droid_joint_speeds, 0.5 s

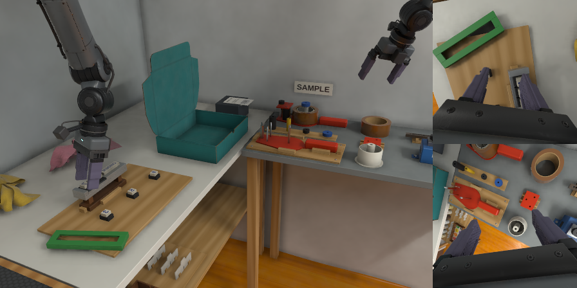R joints 46 27 -49 73 -66 -31 -93, 593 -131 269, 26 31 -91, 36 -91 -21, 94. L joints -28 79 -32 85 -43 -17 51, 89 624 115, -25 17 -95, 56 83 0, 56. Torso joints 702. Base. Camera -627 100 593, 88 22 -43, 22 -97 -4

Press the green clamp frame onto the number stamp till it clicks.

[0.00, 0.00, 0.00, 0.00, 0.00, 0.00, 0.00, 0.00, -0.28, -0.17, -0.49, 0.16, 1.16, -0.48, -1.46, 0.22, 0.000, 0.000, 0.000, 0.000]
